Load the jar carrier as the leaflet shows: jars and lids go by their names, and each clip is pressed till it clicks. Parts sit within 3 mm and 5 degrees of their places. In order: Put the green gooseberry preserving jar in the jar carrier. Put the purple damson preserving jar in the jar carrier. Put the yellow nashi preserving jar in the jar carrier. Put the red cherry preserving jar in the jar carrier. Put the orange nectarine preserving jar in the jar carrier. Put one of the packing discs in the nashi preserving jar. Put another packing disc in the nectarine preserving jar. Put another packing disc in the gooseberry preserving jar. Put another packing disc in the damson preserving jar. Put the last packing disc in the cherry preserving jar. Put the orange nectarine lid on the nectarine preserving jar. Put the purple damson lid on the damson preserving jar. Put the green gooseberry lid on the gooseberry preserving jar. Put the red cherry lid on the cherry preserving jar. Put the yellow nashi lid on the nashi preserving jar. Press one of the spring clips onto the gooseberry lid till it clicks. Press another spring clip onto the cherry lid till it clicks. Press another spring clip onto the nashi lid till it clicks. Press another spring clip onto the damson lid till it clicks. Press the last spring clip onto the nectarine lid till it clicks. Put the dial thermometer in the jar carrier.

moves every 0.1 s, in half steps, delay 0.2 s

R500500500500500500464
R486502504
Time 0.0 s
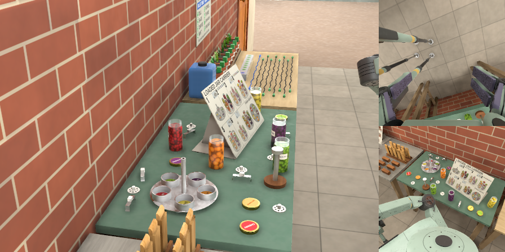C524 R727641603500600500446500416120e663622651

R464504507
R436508510500498500500e456510536
R413514516e442512555
R401518518e440514562
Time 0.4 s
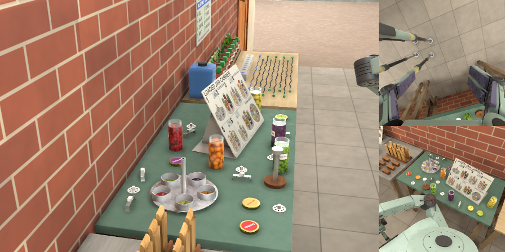C524 R720642604500600500446500416102e658623655

R398518521500498500500e444502574
R396518521e450494582
R394518520502498501500e458486589
R397520519502498501500e463502574
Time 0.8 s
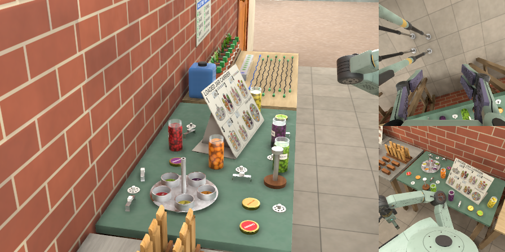C524 R701645608500600499447500415084e648624666

R394520520500498500500e465514568
R394520520500498500500e472506571
R394520520499498502500e476506566
R394520520499498502500e479510558
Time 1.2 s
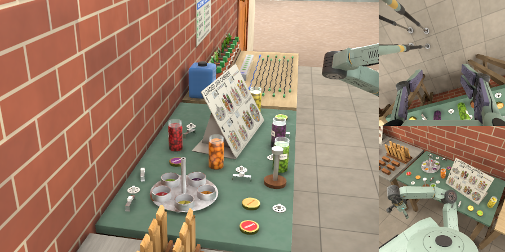C524 R679650612501600500449500414084e639625683

R397522519e488500557
R393520519502498501500e491502552
R394518520
R394522520499498502500
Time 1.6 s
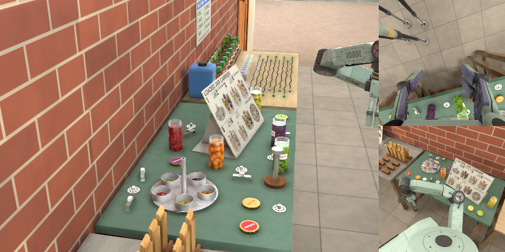C524 R653654617501600500450501413084e635626699

R394524520499498502500e496498539
R395524518e500494532
R395522518499498502500
R395524518
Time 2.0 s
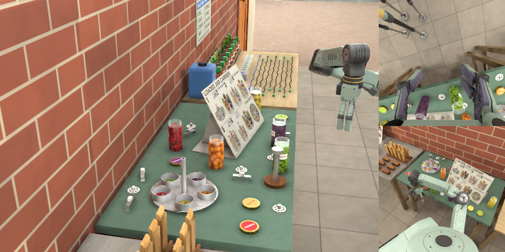C524 R633659620501600500451501413084e633628704

R397524519499498502500
R396524521
R396522521499498502500
R399520519
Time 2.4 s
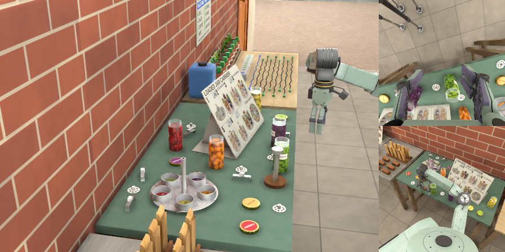C524 R610664625501600500453500412084e632631707

R401520518499498502500
R418516513
R436512510
R463508505
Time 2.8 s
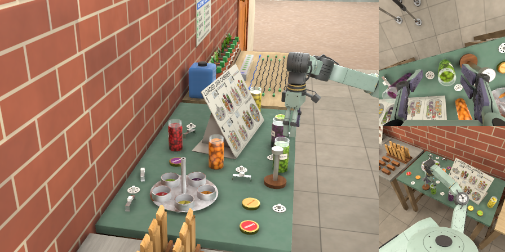C524 R589668629501600500454500411084e631634705

R483504501
R494500498501498503500
hold
hold
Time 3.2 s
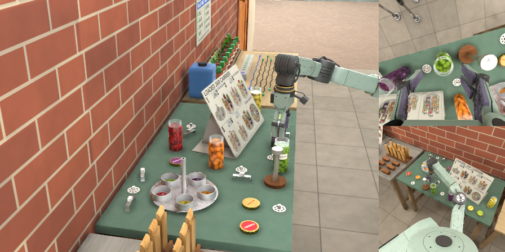C524 R581670630501600500454500411084e631635701

hold
hold
R503518497
R504536493
R504550493
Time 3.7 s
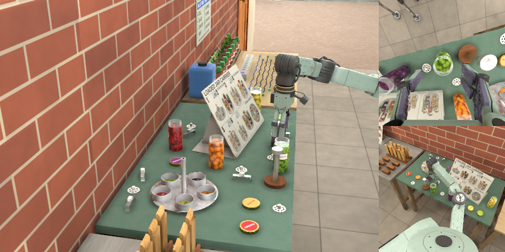C524 R581670630500600500454500411084e631636701

R503550497498500499486
R501546498
R500540500
R500528500
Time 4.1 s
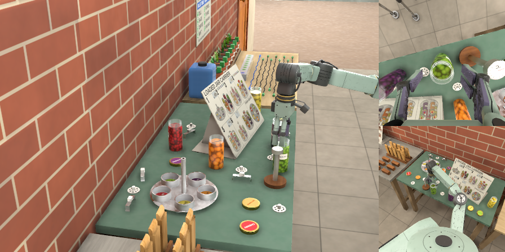C524 R582679629500600500454500411083e630640703

R500520500
R500510500
hold
hold
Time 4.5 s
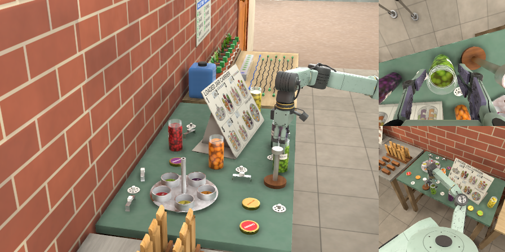C524 R582685629500600500454500411070e629643704

R500500500500500500477
hold
hold
hold
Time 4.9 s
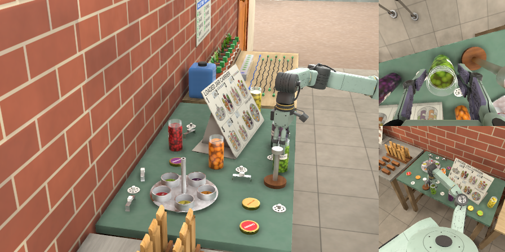C524 R582686629500600500454500411063e629643705

hold
hold
hold
hold
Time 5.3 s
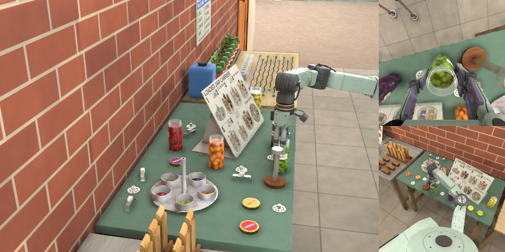C524 R582686629500600500454500411057e629643705

R499480502
R498460506
R492438518
R484430535502498501500
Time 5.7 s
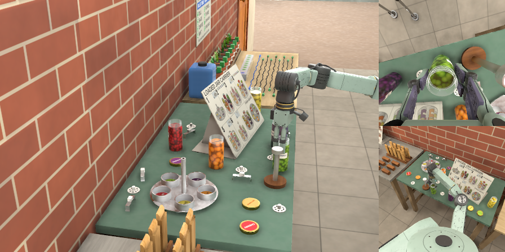C524 R582682630500600500454500411057e629641704

R474432554500496500500
R470442566500494500500
R469450570
R473458563500496500500
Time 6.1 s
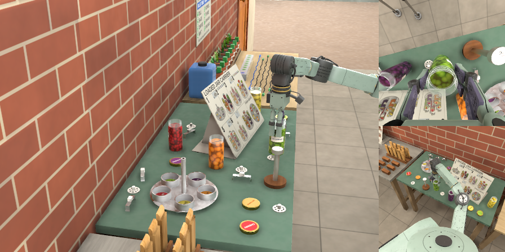C524 R578670638500600500456500410057e630636706

R476466553500496500500
R483476539
R491488520
hold
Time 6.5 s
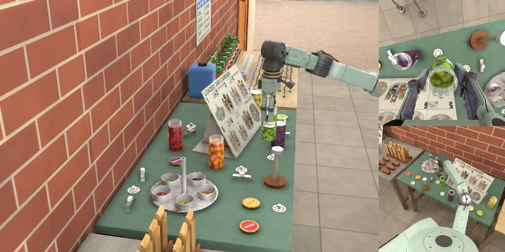C524 R572662651501600499459500409057e632632711

R500498500
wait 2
R500496500 B501502501
B502506503
B504510505
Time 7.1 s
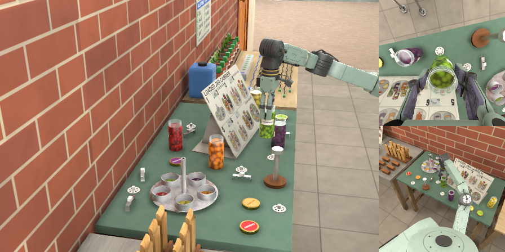C524 R571661652500600500459500409057e632632712

B506514507
B508518509
B509523512
B510526513
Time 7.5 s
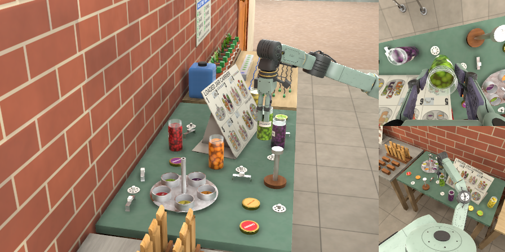C524 R568661646500600500460500408057e628631708

B512530515
B513532516
B514535518
B515538519
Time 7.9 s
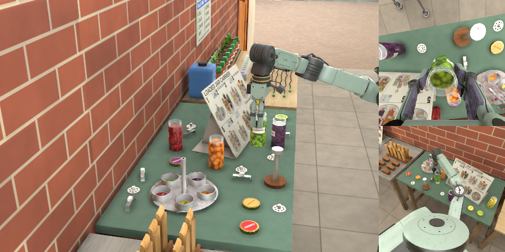C524 R558661629500600500465500406057e614631692

B516540520
B516542521
B516543522
B517545523
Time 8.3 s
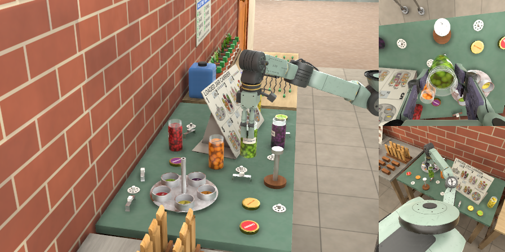C524 R547661606500600500470500404057e599631672

B518545522
B518544522
B517544522
B517544523
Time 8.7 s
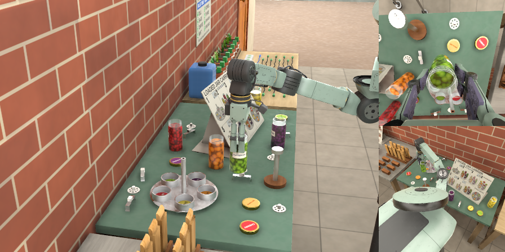C524 R535661579501600500477500403057e583631649

B517543522
B517543522
B516541520
B514537519
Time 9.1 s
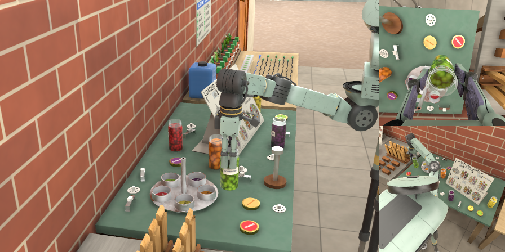C524 R528661555500600500483500401057e573631631

B514535518
B513533516
B512529514
B510526513
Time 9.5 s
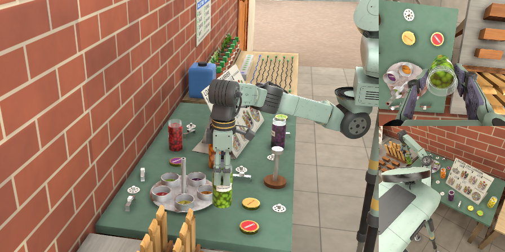C524 R520661529500600500489500401057e560631604

B509522512
B507519510
B506515508
B504510505
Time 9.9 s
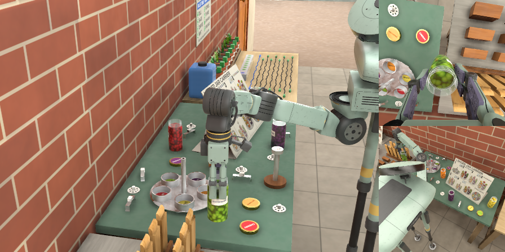C524 R517661514501600500492500400057e554631591

B503506503
hold
hold
hold
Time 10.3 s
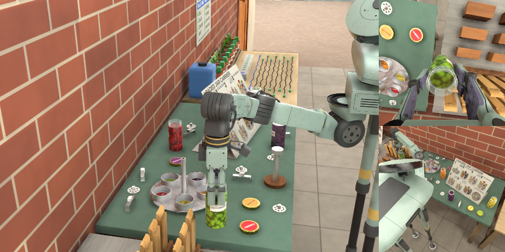C524 R516661510500600500494500400057e552631587

hold
hold
R488496523
R476496549500498500500
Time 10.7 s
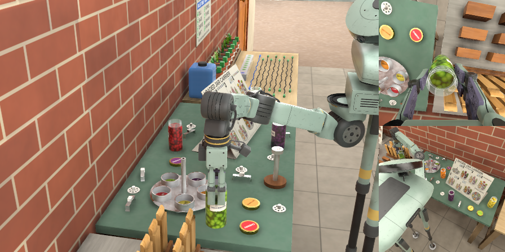C524 R516661510500600500493500400057e552631587

R462496576500496500500
R456498589500494500500
R450500595500494500500
R447500596
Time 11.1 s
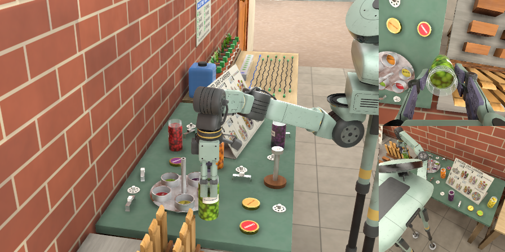C524 R510661522500600500496500400057e549632595

R445500598501496498500
R446500594500494500500
R442502593502494501500
R439500589502496501500
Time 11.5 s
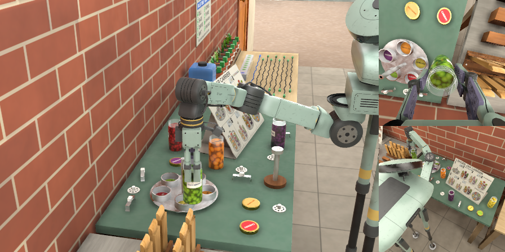C524 R499662542501600500499500400057e547632611

R435500588500496500500
R435500588500494500500
R437502589
R443506591501496503500
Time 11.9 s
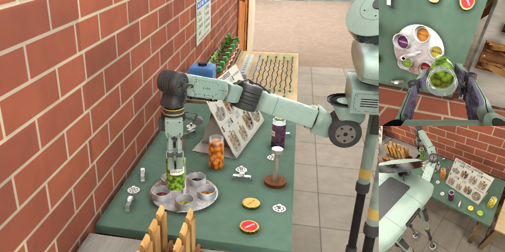C524 R485662562501600499503499400057e546633619

R459512598501494503500
R481518601499494502500
R505522601500496500500
R522522594500496500500e525506603
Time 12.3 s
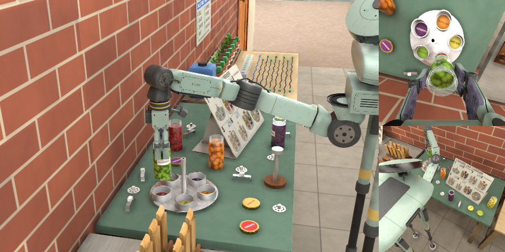C524 R475665582500600500507500400057e546634625

R528518568500496500500e527498585
R524512548e521500557
R515508526e511502529
R507502511
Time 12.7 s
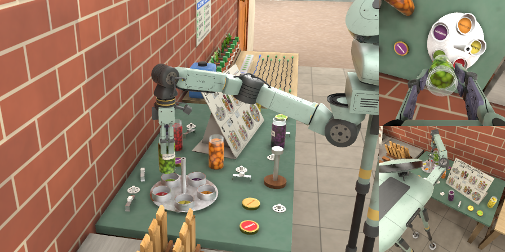C524 R479670600499600500510500401057e551636646

R503498503
hold
hold
hold
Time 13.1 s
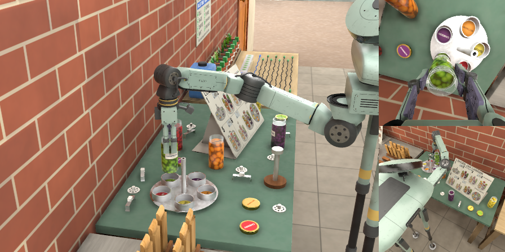C524 R480671602500600500510500401057e552636650

hold
R499508496500498500500
R500520494
R499528496
R500526500
R500524500
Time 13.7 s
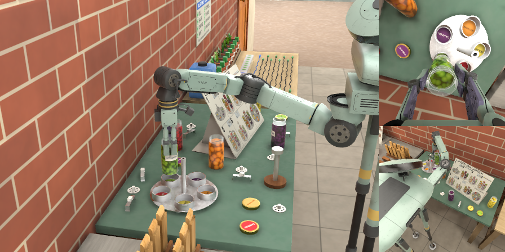C524 R480673602500600500511500401057e552637650

R500526500
R500524500
R502520501
R502516501
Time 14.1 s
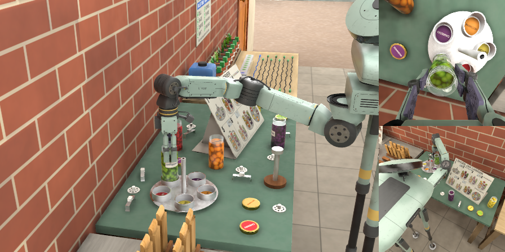C524 R480680601500600500511500401057e552640652

R500514500
R500506500
hold
hold
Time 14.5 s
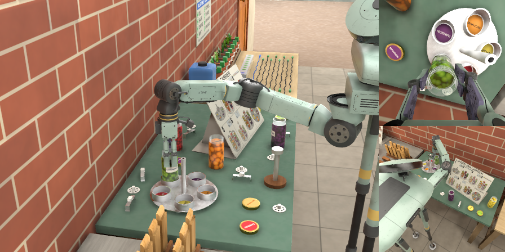C524 R480684602500600500511500401057e552643653

hold
hold
R500502500500500500511
hold
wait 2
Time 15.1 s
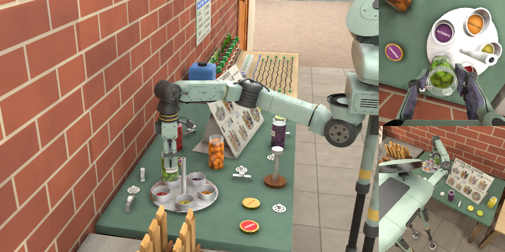C524 R480684602500600500511500401059e552643653

R500488500
R500466500
R505442504
R514424509500502500500
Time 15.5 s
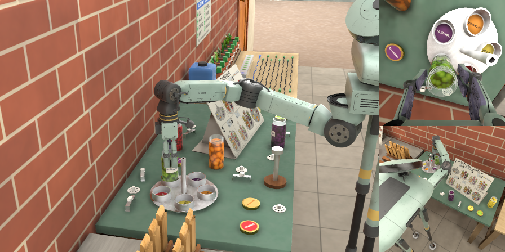C524 R480683602500600500511500401068e552642653

R532424523500504500516
R558442542501506498500
R577464555501506498500
R585476562499506497500e563478584
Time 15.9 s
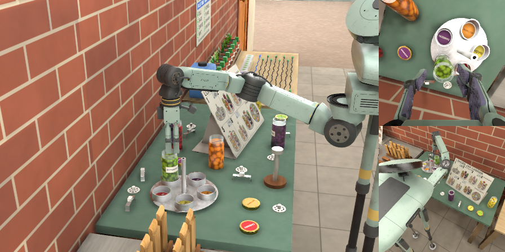C524 R483669604500600500510500400068e554635653

R587486562499508496500e572472581
R588492560499508496500e574480575
R588496560499508496500
R588498560499508496500
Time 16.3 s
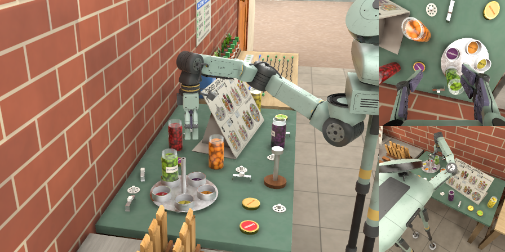C524 R503663618500600500504500400084e571629674

R588502560499508496500
R589506561499506496500
R589510563499506496500e589508557
R588510560499508496500e603488546
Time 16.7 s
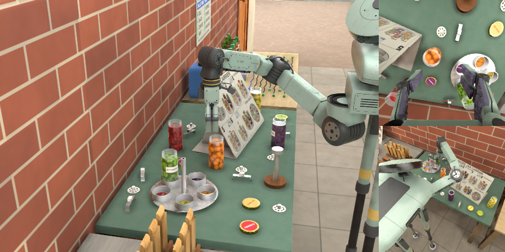C524 R522662631502600500498500400084e588631688

R588512558499508496500e605490539
R588514558499508496500e602508536
R589514563499508496500e603516532
R587512562499506497500e614498519
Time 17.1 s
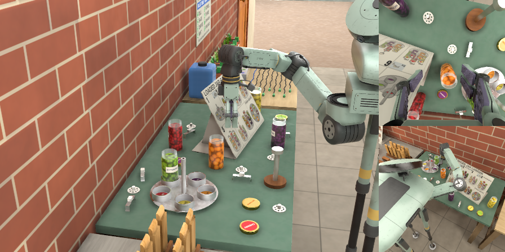C524 R541665644503600499493499400084e610630698

R589512561499508497500e620498512
R586510558501508496500e612506505
R586510560501506496500e616500492
R587508562499506496500e616504486
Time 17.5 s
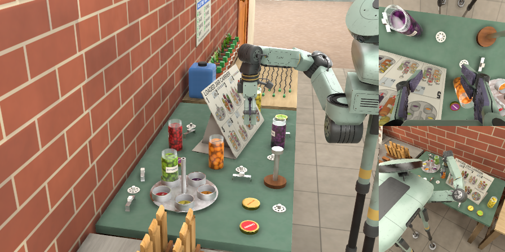C524 R559667657504600499487499401084e635631701

R587504562499508497500e611516484
R580504558501508498500e604500471
R570502550501506496500e588494468
R555500537501504496500e561502476
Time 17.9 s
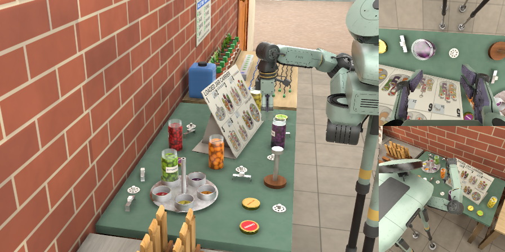C524 R576669669505600498483499402084e654633699

R534500524
R515500513501502498500
R504500506
R502500501
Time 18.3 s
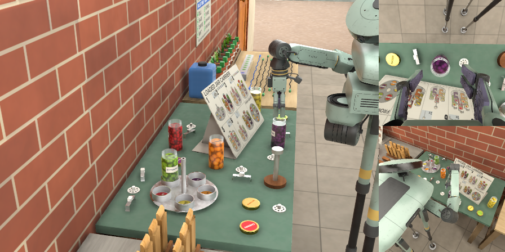C524 R587669677506600499480500402084e669634693

R500500500500500500500
hold
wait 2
R498518499
R496538499
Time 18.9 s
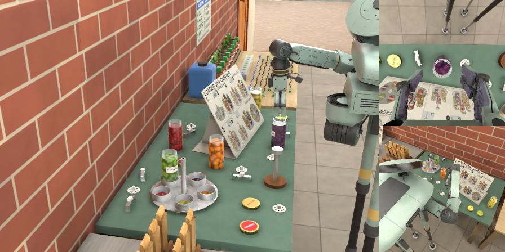C524 R588669678507600499479500402084e669634693

R496550499
R498552499500500500486
R500548500e503520503
R500540500e506516502
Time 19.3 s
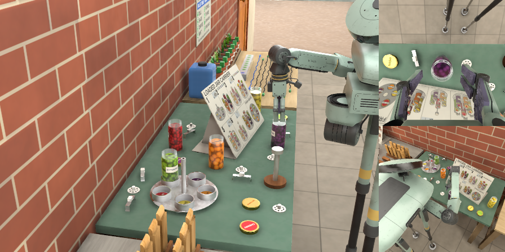C524 R587676677507600498479500402084e669638694

R500530500e504512501
R500522500
hold
R500502500
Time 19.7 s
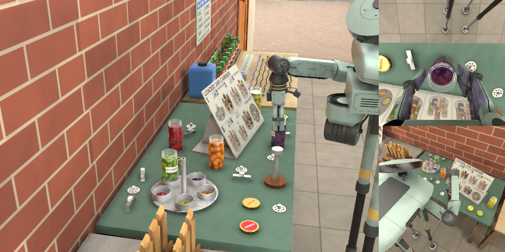C524 R587685677507600499479500402070e670642695

hold
R500500500500500500477
hold
hold
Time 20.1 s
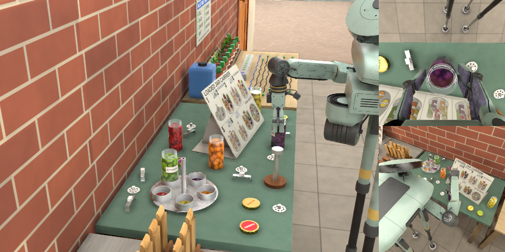C524 R587686677507600499479500402069e670642695

hold
hold
hold
hold
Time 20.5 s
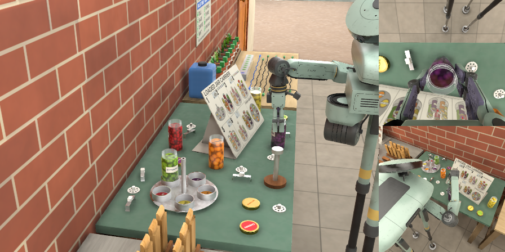C524 R587686677507600499479500402057e670642695

hold
hold
hold
R497480497
R490458491
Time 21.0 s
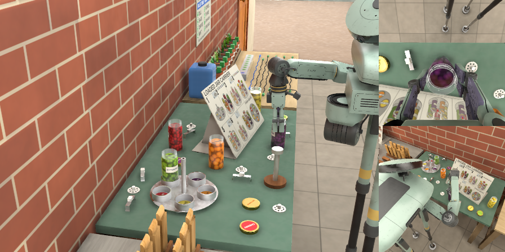C524 R587686677507600499479500402056e670642695

R473446472500498500500
R454446449500496500500
R440456434500494500500e421444510
R434464426e414442505
